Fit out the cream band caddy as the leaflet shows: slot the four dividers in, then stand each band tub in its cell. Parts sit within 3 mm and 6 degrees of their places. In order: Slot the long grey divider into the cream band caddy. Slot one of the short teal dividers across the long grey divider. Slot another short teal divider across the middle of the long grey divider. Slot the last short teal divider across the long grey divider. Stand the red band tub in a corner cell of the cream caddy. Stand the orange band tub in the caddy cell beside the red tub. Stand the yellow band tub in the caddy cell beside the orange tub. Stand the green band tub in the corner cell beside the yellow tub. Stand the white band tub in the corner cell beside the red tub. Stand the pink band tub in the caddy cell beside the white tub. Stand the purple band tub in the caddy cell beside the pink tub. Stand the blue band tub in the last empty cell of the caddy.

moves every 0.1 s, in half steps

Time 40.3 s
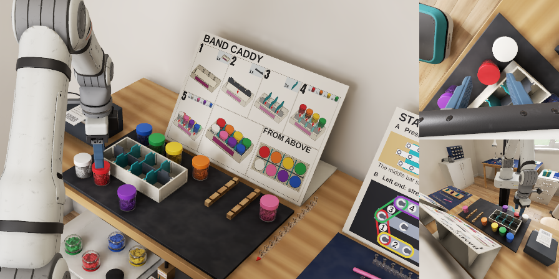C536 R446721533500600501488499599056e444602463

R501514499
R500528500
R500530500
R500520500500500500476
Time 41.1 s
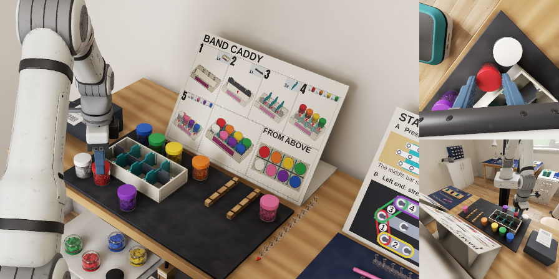C536 R446727533500600500488499599041e444604466

R500500500
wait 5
R500502500
hold
hold
R500480500
R500454500
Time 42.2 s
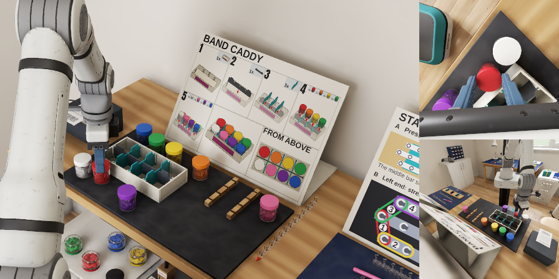C536 R446725533500600501488499599041e444604465

R501426499
R503416497
R521436495
R542464490
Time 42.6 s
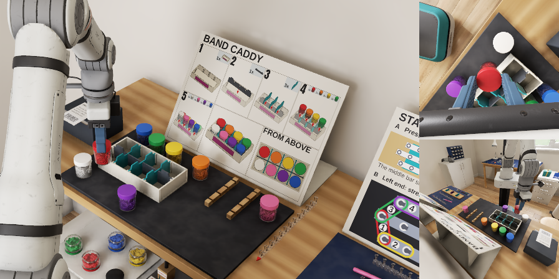C536 R447711533500600501488499599041e445597458

R576484483
R600492477
R612500472
R609506473
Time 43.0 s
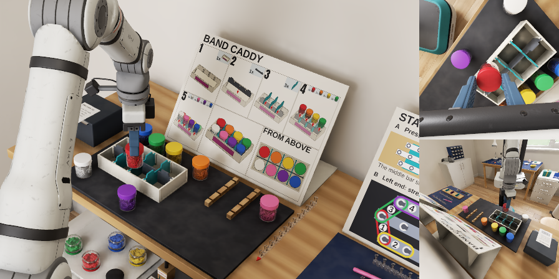C536 R467709528499600501488499599041e453595454

R587514479
R560518485
R531512493
hold
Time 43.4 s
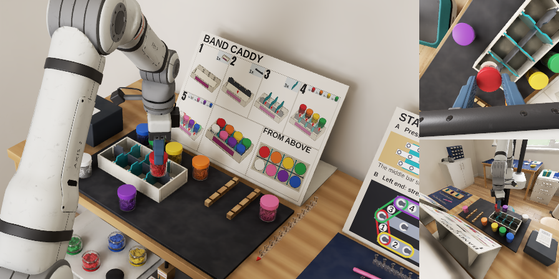C536 R481712525500600501488499599041e460597454

hold
hold
R499510499
R499522499
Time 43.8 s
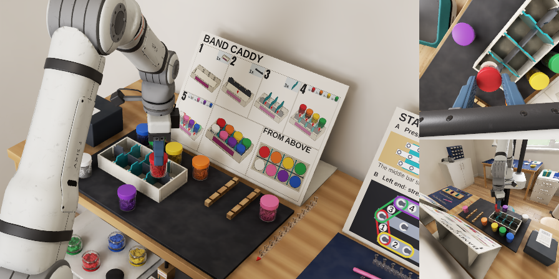C536 R480713525500600501488499599041e460597454

R497534500
R499540501
R500544500
R500544500
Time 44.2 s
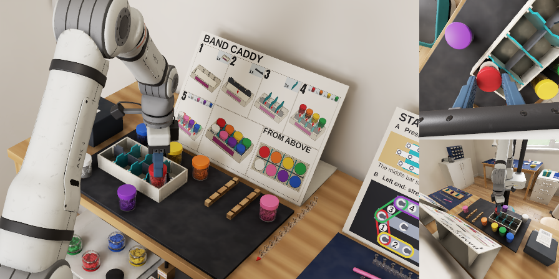C536 R480722525500600500488500599041e461600458

R500534500
R500522500500500500510
R500510500500500500505
hold
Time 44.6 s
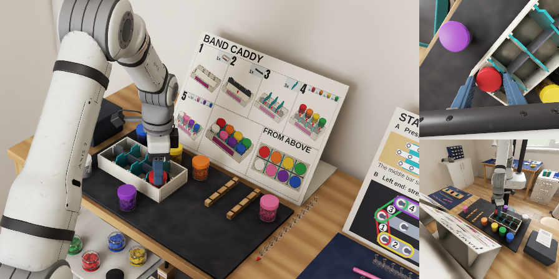C536 R480726525500600500488500599049e462603461

hold
hold
hold
R500484500
R503470500500500500509
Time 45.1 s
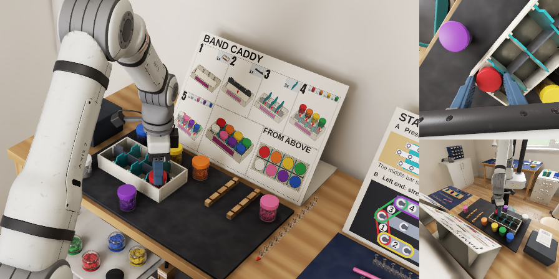C536 R480726525500600500488500599046e462602461

R516466509
R531474520
R554484539
R572488549
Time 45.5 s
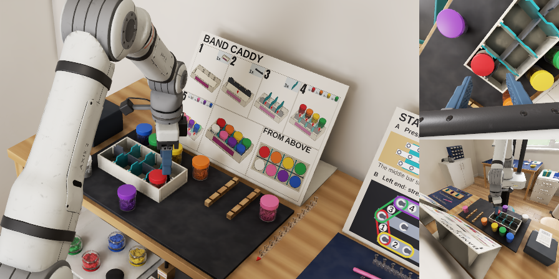C536 R486720529500600500488500599055e464603460

R582496556
R579504553
R564512543
R544514529
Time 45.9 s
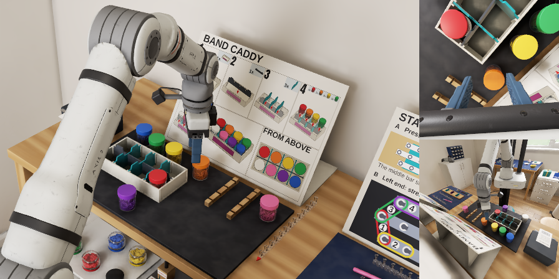C536 R502720540499600500488500599055e472613467

R522510515
hold
R500500500
hold
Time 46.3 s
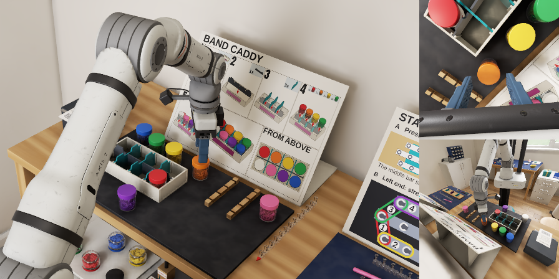C536 R505722542500600500488500599055e474615468

R500502500
R499514499
R499526499
R499528499
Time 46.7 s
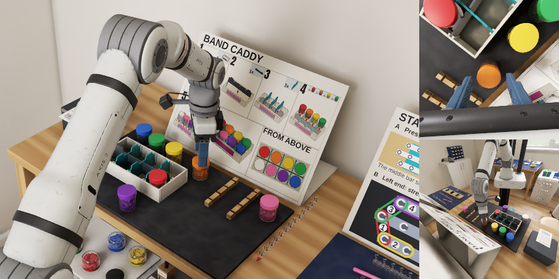C536 R505725542500600500488500599055e474617469

R500520500500500500476
R499510499
R500506500
hold
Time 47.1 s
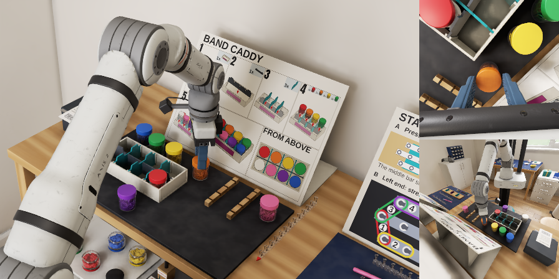C536 R505727542500600500488500599043e474618470

hold
hold
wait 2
R500478500
R501454499
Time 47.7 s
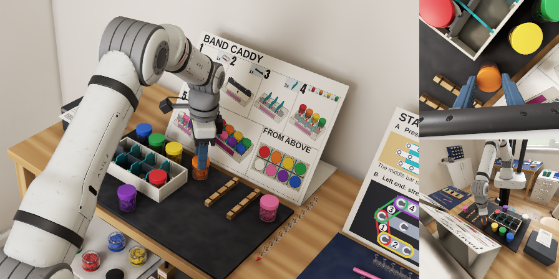C536 R505727542500600500488500599041e474617470

R500426497
R497416497
R484436496
R469466493500500500500
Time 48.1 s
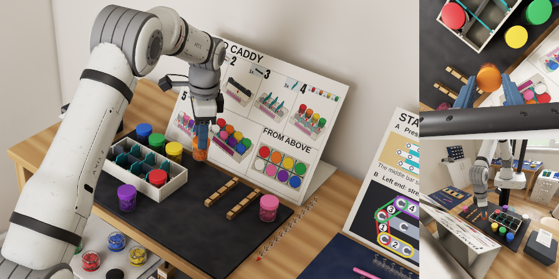C536 R504711541500600501488499599041e472610465

R446486485
R427490479
R415492477
R415498477
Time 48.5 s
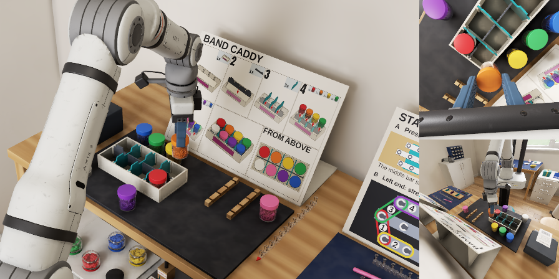C536 R490709538500600501488499599041e464604461

R415504477
R420508478
R435512482
R457514488
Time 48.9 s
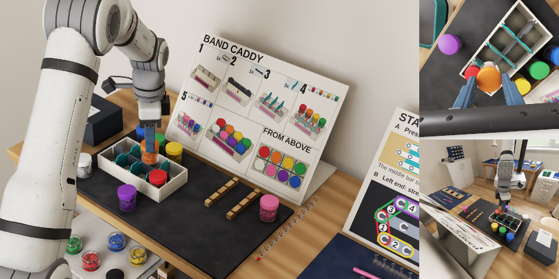C536 R473711533500600501488499599041e457599458

R478510494
hold
hold
hold
R499510501
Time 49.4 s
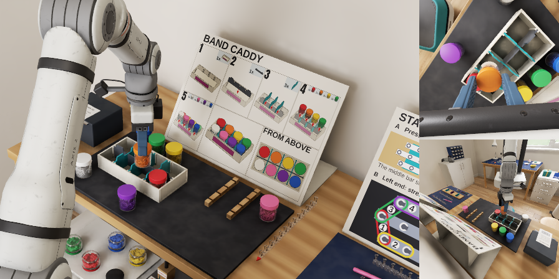C536 R471712532500600501488499599041e455599458

R497522500
R497534500
R500540500
R500544500
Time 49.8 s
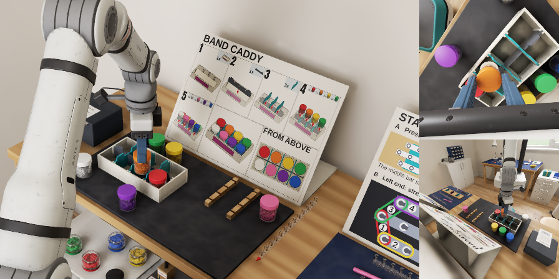C536 R470717533500600500488499599041e456602461

R500544500
R500534500
R501522499500500500510
R501510499500500500505
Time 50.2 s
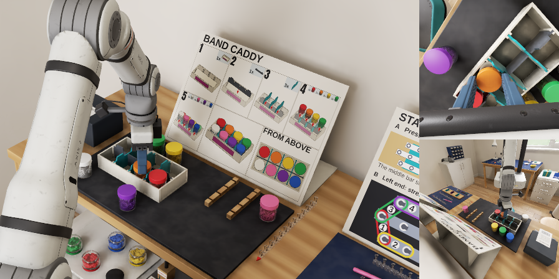C536 R470726533500600500488500599041e457605465

hold
hold
hold
hold
R500484500
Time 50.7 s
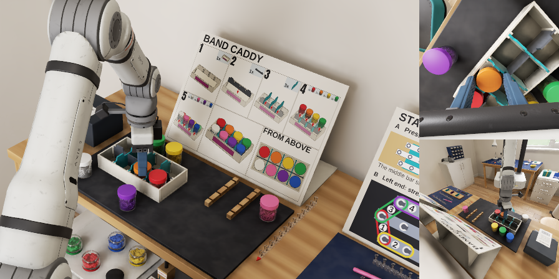C536 R470726533500600500488500599046e457605465

R500470503500500500510
R510466512
R522474526
R539482549
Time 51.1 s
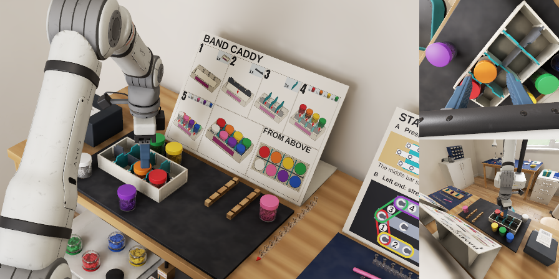C536 R473720535500600500488500599056e457604464

R551488566
R558496572
R558504570
R545512555
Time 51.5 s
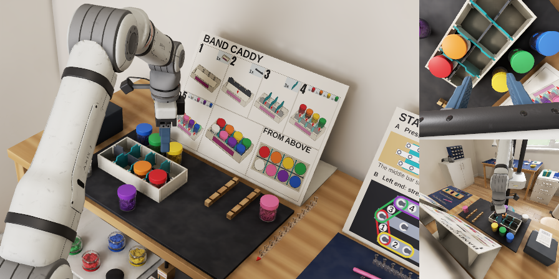C536 R484719549499600500488500599056e463615472

R530516538
R515510519
hold
hold
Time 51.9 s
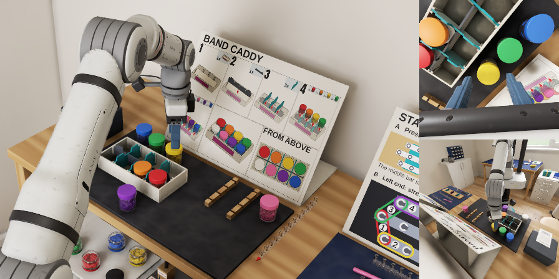C536 R488722555500600500488500599056e465620475

hold
R500514500
R499528499
R499530499
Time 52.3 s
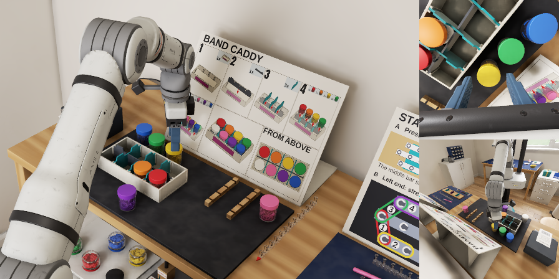C536 R488724555500600500488500599056e466621476

R500520500501500499476
R501510499
R499506499
R500502500
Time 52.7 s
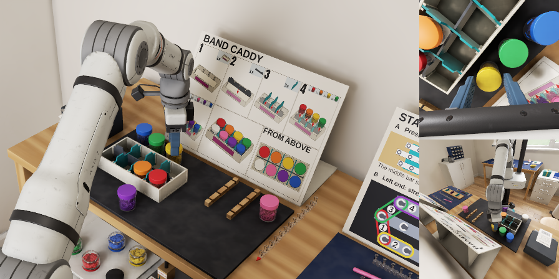C536 R488727554500600501488499599043e466622476

hold
hold
hold
hold
R500478500
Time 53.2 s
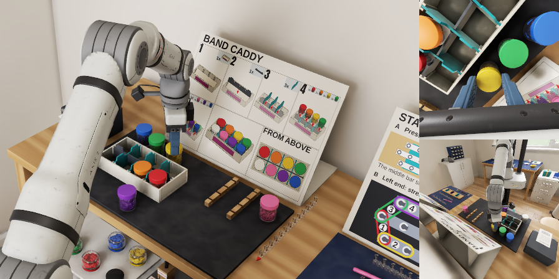C536 R488727554500600501488499599041e466623477

R500454500
R499426499
R497416497
R484436491
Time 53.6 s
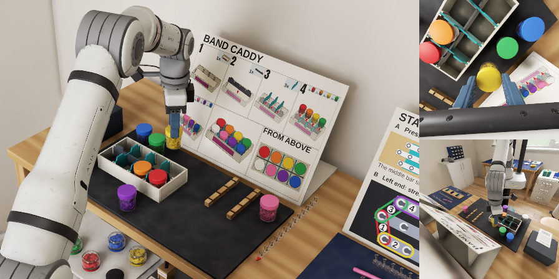C536 R488712554500600501488499599041e465616473

R467466480
R441484467
R422488458
R410498453
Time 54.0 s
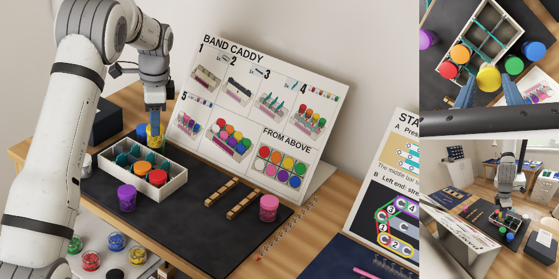C536 R477709548500600501488499599041e458608467

R412506454
R430514463
R454516474
R477512487
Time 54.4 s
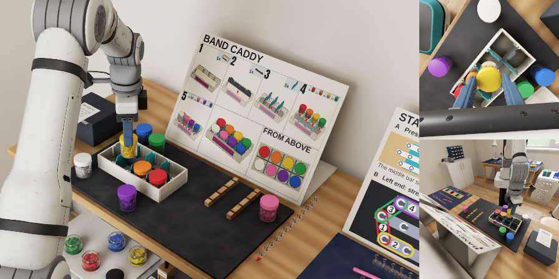C536 R462712540500600501488499599041e451602463

hold
hold
hold
hold
R500510500
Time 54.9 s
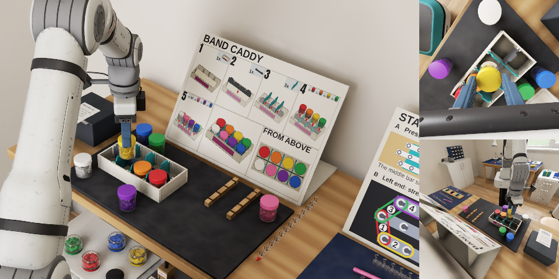C536 R461712540500600501488499599041e451602463

R500522500
R500534500
R500540500
R500544500
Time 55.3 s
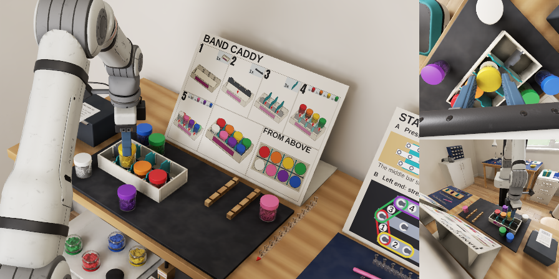C536 R461720540500600501488499599041e451605465

R500544500
R499536499
R500522500501500501510
R500510500501498501505
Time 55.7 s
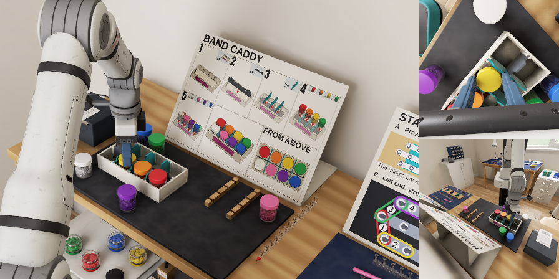C536 R461726540500600501488499599047e452608469

R500502500500500500500
hold
R500502500500500500500
hold
hold
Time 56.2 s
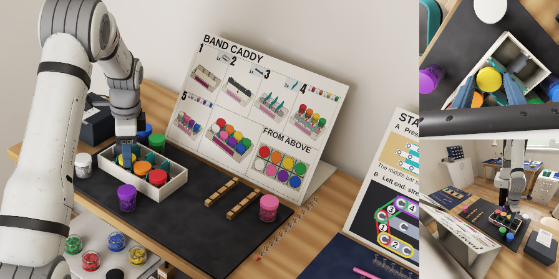C536 R461726540500600501488499599046e452608469

R500484500
R500468503500500500509
R509464514500504500500
R520474529500508500500
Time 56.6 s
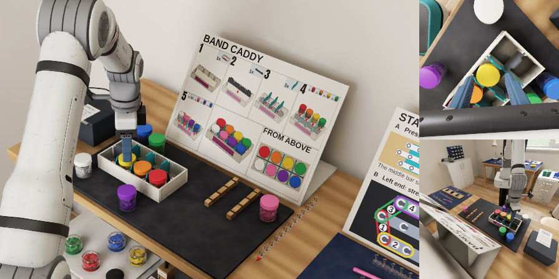C536 R461721541500600501489499599055e452607467

R536484549500510500500
R547488567500514500500
R553496576500516500500
R551504574500514500500
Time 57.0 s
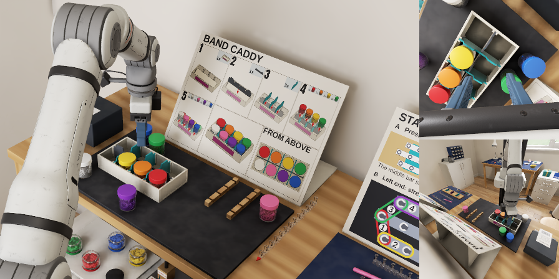C536 R470719554500600501498499600055e456615474

R541512559500512500500
R527514538500510500500
R515510519
hold
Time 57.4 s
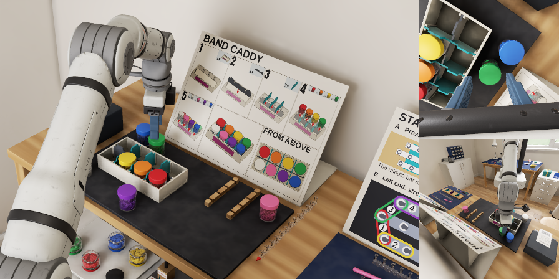C536 R477721563499600500505500600055e460625480

hold
hold
hold
R499514499
